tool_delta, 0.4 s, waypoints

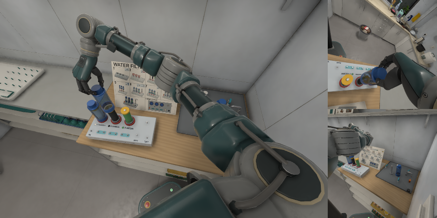R -287 405 379, 0 100 1, -53 1 -85, 32, tips 15 22 124, 24 68 125, 7 70 125, -10 42 56, -22 42 51. Base. Head -27 56. Camera 738, 0 83 56, 100 0 0

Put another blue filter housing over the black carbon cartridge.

R502500565501496500485t501522494i498489497m499488496r500500500l500500500 B500500500 E500500
